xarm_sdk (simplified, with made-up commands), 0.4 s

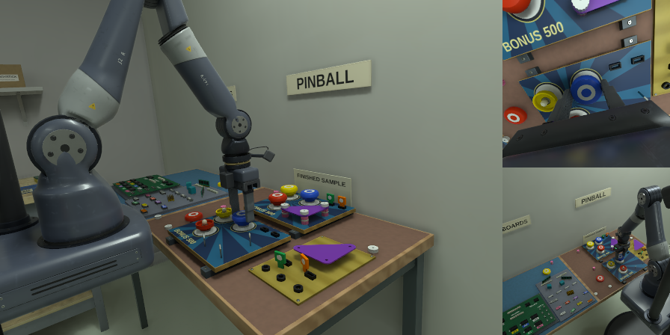R 396 -59 45, 0 0 -100, -1 -100 0, 53. Base. Camera 8 -665 312, 56 80 -21, 80 -59 -9
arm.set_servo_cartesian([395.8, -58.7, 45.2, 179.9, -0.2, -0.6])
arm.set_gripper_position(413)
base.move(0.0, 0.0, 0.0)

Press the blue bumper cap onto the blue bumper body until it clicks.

arm.set_servo_cartesian([394.7, -58.0, 37.2, 179.8, -0.1, -0.6])
arm.set_gripper_position(336)
base.move(0.1, -0.1, 0.0)
